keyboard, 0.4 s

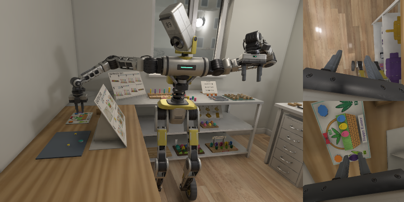R -486 416 1075, -1 100 10, 98 -1 19, 24. L 506 111 815, -4 94 -34, -99 0 11, 60. Base. Camera 495, 1 29 96, 100 -4 0

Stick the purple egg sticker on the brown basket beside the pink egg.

R> a18 f33 w32 x5
